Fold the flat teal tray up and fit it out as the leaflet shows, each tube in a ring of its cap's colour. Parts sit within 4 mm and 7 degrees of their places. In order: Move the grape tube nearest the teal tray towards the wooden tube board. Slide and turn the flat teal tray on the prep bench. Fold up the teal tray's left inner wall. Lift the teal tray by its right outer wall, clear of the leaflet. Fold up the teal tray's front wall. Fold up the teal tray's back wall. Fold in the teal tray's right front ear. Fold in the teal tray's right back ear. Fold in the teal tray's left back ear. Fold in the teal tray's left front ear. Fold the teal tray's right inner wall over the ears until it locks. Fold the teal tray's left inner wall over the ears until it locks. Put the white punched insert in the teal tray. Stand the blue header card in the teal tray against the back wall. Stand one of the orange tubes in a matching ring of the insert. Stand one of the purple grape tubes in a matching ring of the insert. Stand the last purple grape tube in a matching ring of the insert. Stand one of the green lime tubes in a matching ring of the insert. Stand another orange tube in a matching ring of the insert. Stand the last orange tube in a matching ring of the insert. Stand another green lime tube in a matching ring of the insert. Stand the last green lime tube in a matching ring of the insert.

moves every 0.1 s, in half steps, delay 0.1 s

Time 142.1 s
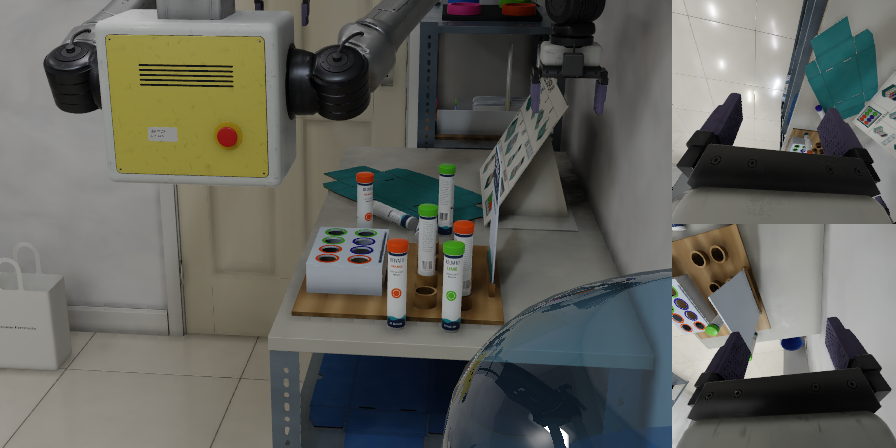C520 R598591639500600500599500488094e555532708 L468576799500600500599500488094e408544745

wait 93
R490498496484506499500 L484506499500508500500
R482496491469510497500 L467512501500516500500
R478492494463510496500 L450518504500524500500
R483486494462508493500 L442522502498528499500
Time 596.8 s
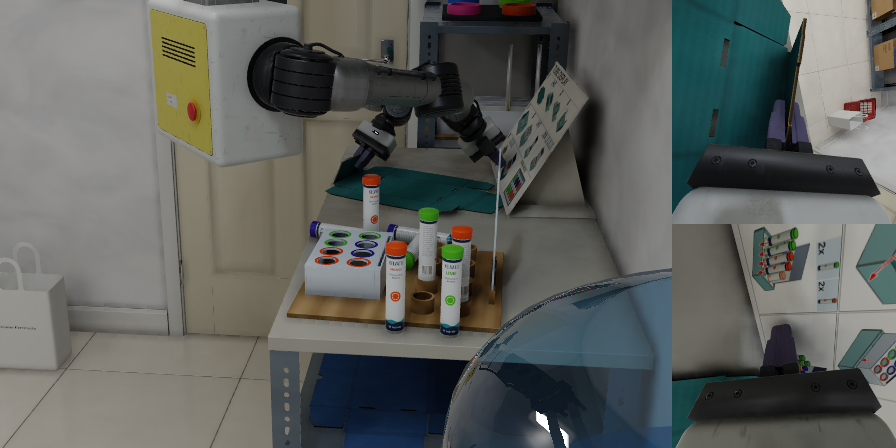C520 R599658794564574522576435499000e550597709 L510663798442571460421462548004e462599826

L488504500505494503500
hold
hold
hold
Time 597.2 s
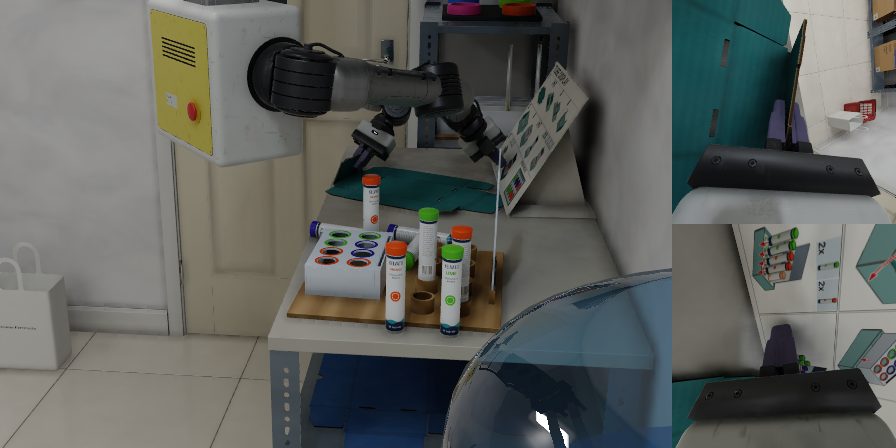C520 R600658794564574523576435499000e550597709 L510662797442571460421462547004e461599826

hold
L488504500504494505500
L485504498e495494504
L484506495506494506500
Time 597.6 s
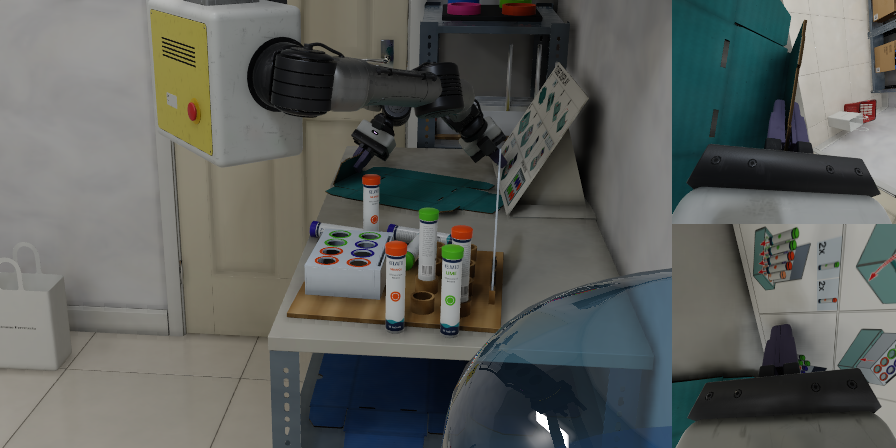C520 R600658794564574523576435499000e550597709 L509662797442571460421462547004e461599826

L484504495506492506500
L483504494
L484504492504492505500
L482506491507492504500
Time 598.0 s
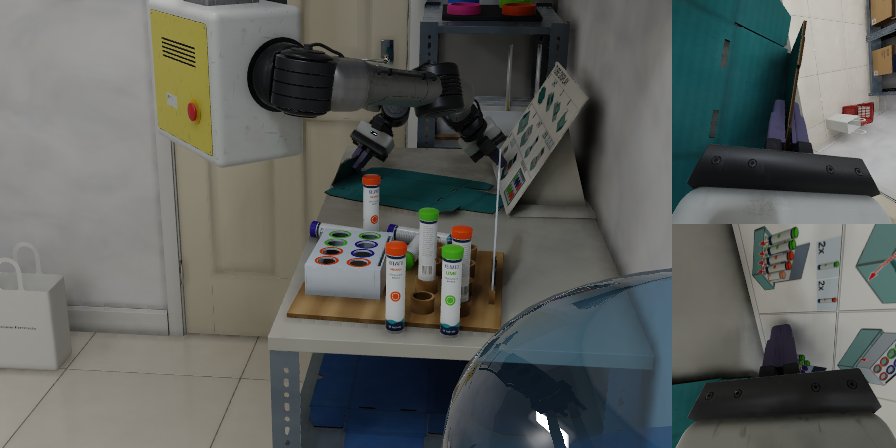C520 R600658794564574523576435499000e550597709 L508662795442570459420461546004e461599827

L482506491507492504500
L483504494
L484504495506492506500
hold
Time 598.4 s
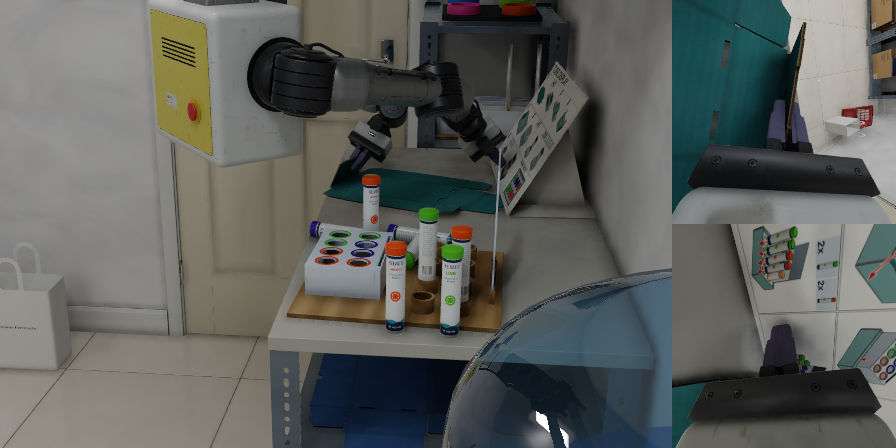C520 R600658794564574522576435499000e550597709 L507662794443571458419460544004e460599827

L485506498
hold
hold
hold
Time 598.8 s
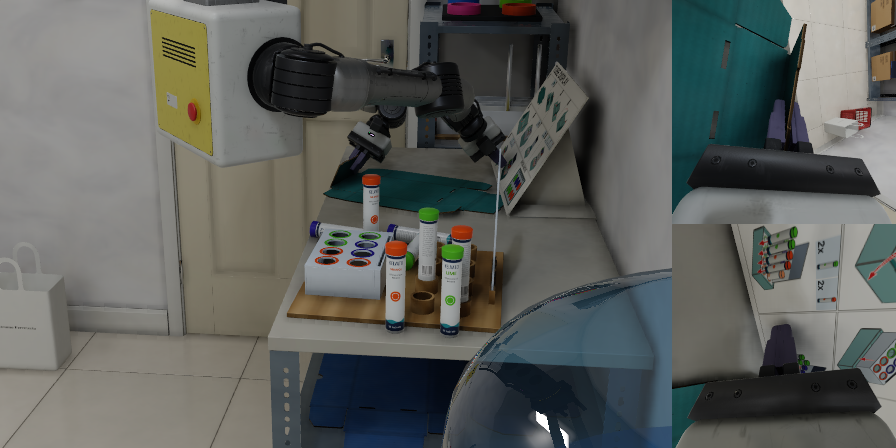C520 R600658794564574523576435499000e550597709 L507663793443571458419460542004e459599827

hold
L487504499504494505500
L484504495
L484506495506492506500
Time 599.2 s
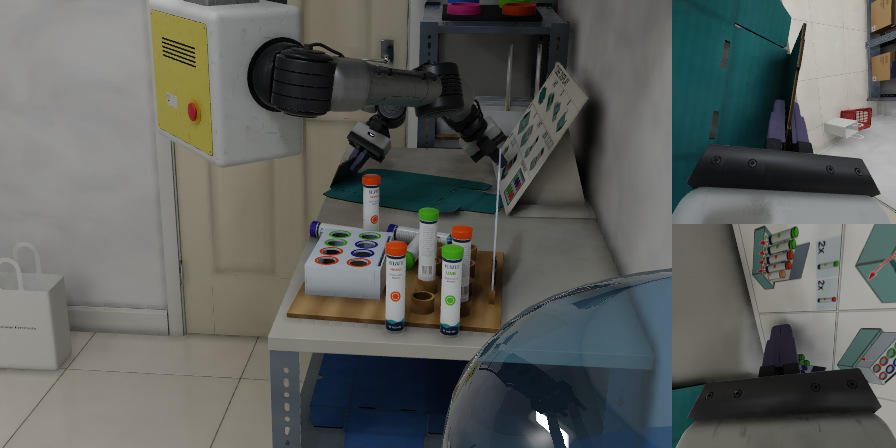C520 R600658794564573523575434499000e550597709 L507662792443571458419460542004e459599827

L483506494505492508500
L483504494
L482504491505494508500
L480506490506492509500
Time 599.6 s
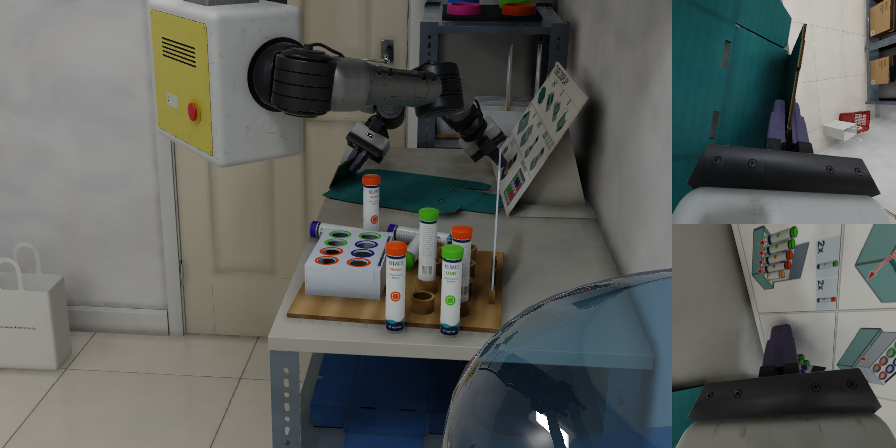C520 R600658794564573523576434499000e550597709 L506662791443570457418459540004e458599827

L482506491
L481506493505494508500
L483506494
L483506494506494506500
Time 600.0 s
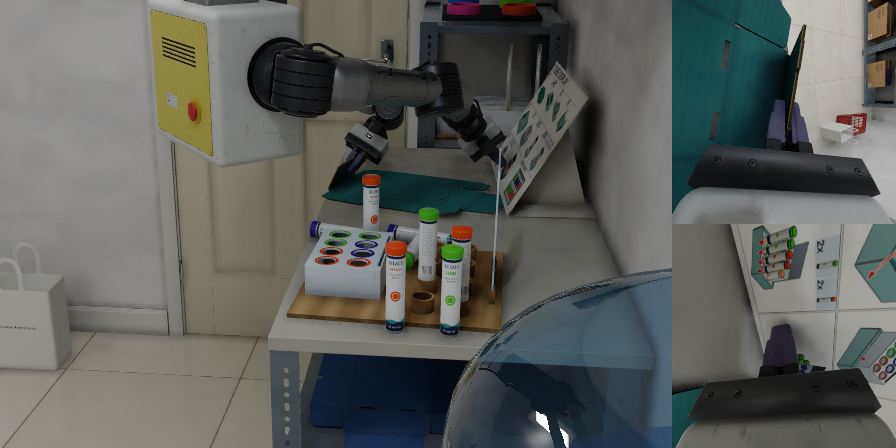C520 R600658794564574522576435499000e550597709 L505662789443570456418457538004e458599827

L482506496
L484506499503494507500
L486506500
hold
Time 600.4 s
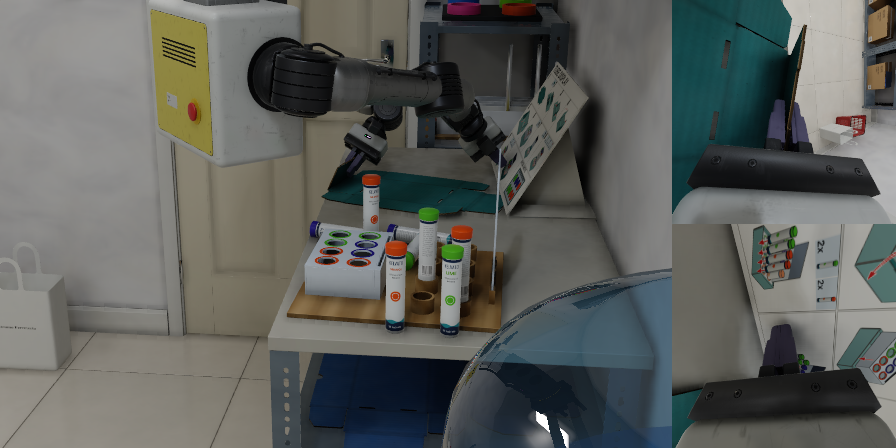C520 R600658794564573522576434499000e550597709 L505663788443570456418457537004e458599828

hold
hold
L485506498
L483506497506494506500
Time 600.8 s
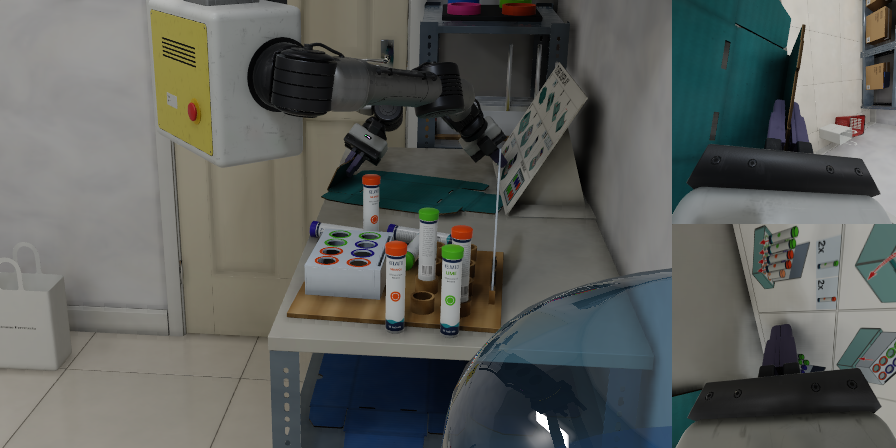C520 R600658794564573522575434499000e550597709 L504663788443569456418457538004e458599828

L484506495
L483504494505492508500
L482504491
L480506490505492508500
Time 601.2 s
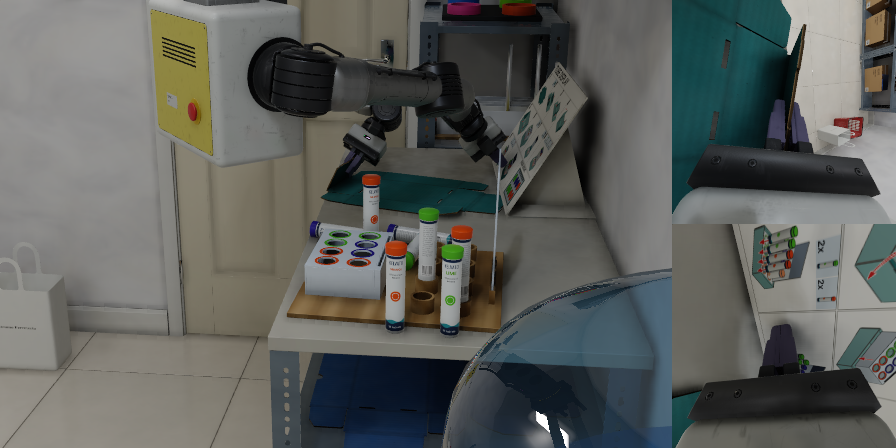C520 R600658794564573522576434499000e550597709 L504662786444569455418456535004e457600828

L481506488
L480506490505494508500
L482506491505492508500
L483506494
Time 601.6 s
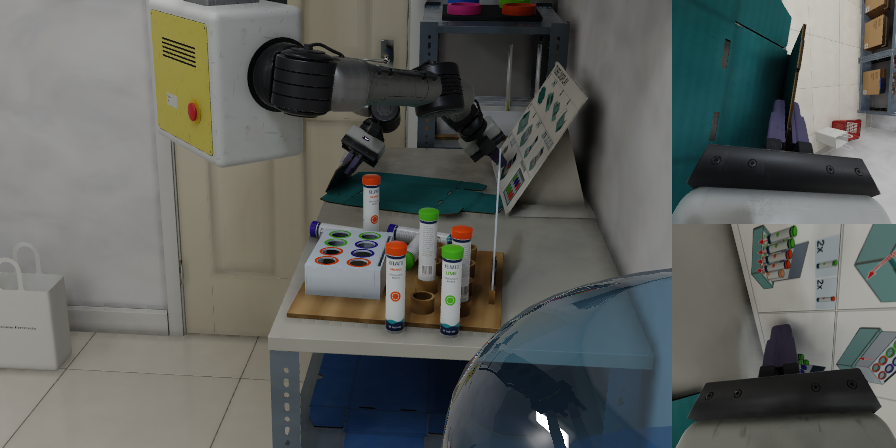C520 R600658794564573522576434499000e550596709 L503663784444569454417455533004e457600828

L483504494505494508500
L483504494
hold
hold
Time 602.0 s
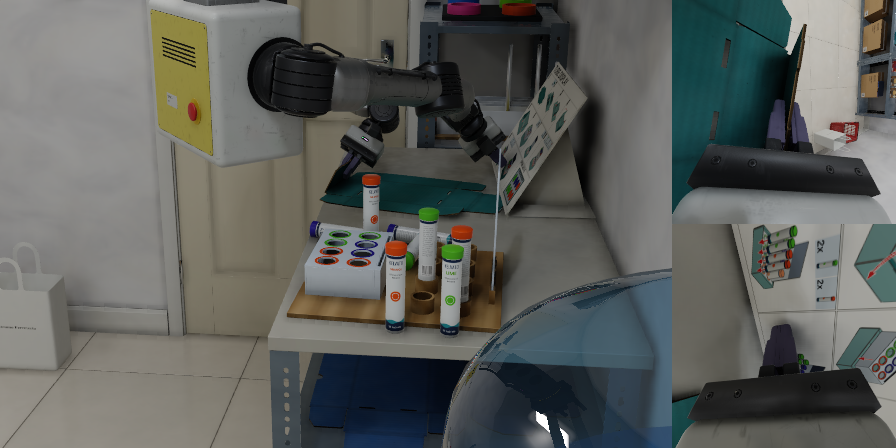C520 R600658794564573522576434499000e550596709 L502662783444568454417454533004e456600828

hold
hold
L487506499
L486506496503494507500
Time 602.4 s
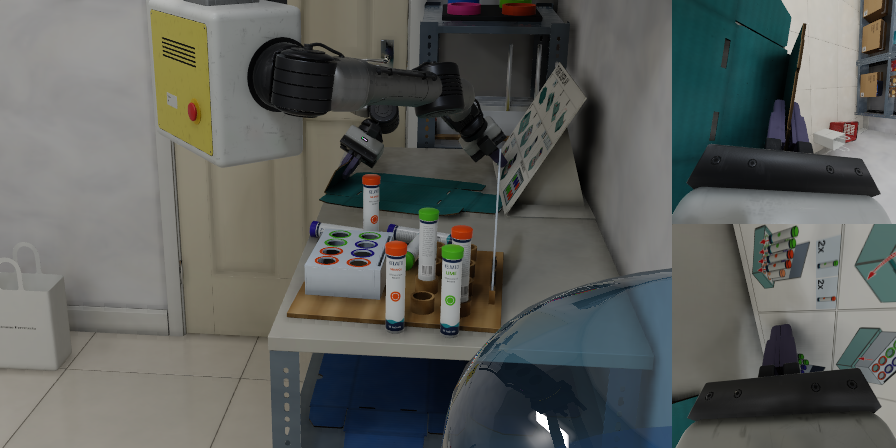C520 R600658794564573522575434499000e550597709 L502663783443568454418454533004e456600828

L484506492
L485504491506492506500e496496502
L483504489506492506500e496496502
L483504489505492508500e496498502
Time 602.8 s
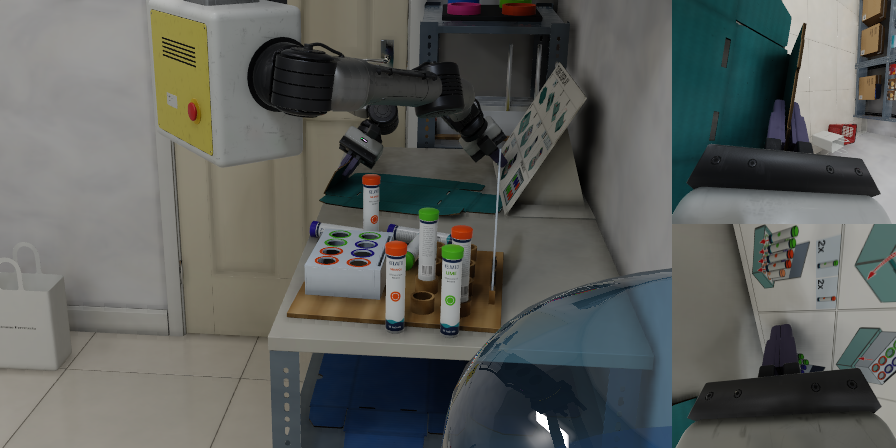C520 R600658794564573522575434499000e550596709 L502663782444568453417453531004e456600828

L484506488
L484506488505494508500
L483504489505494508500
L484504492506494506500
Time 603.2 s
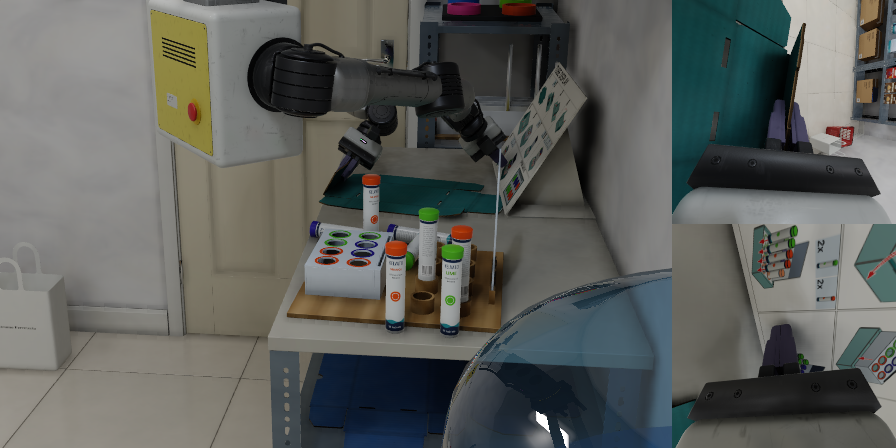C520 R600658794564573522575434499000e550597709 L501663780443567452418451529004e456600828

L484506492506494506500
hold
hold
hold
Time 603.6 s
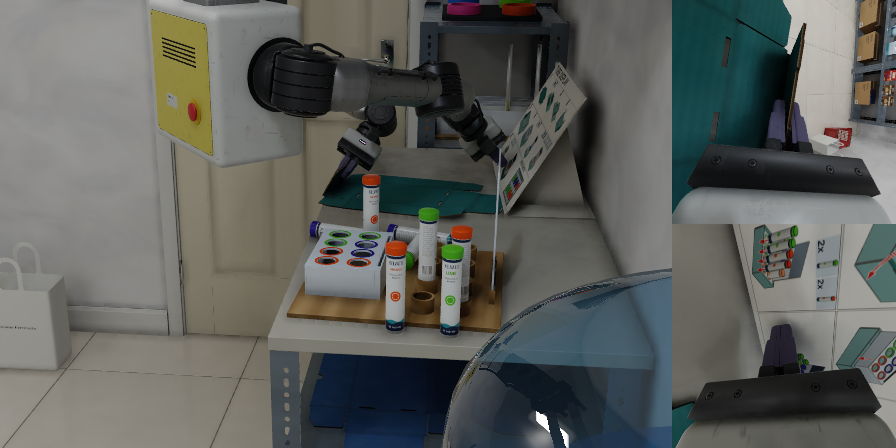C520 R600658794564573522575434499000e550597709 L500663779443567452418450528004e456600828

L487504499
hold
hold
L488504497
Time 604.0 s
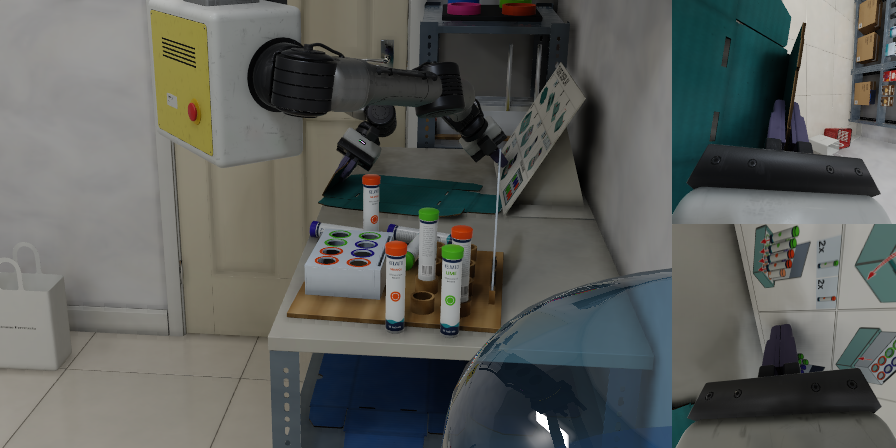C520 R600658794564573522575434499000e550596709 L500663779443566451418450528004e456600828

L487504494506494506500
L486504492
L486504492504494505500
L485504491504492505500
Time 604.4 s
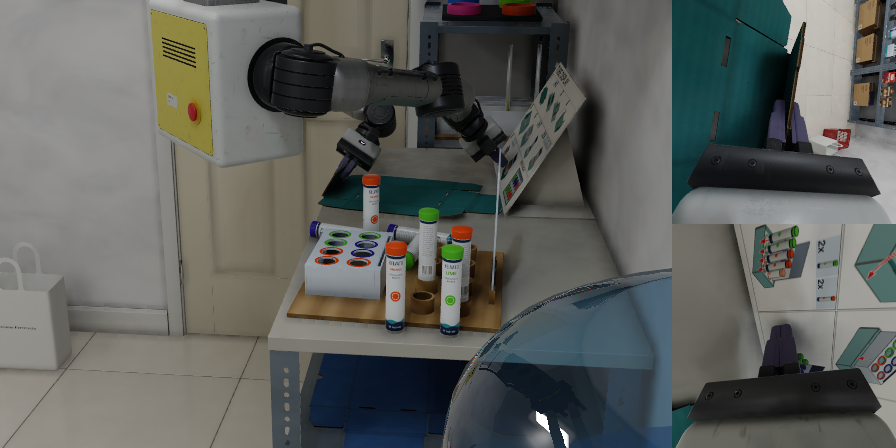C520 R600658794564573522575434499000e550596709 L500663777444567451418450527004e456600828

L485504491505492508500
L483506489
L483506489505494508500
L482504491
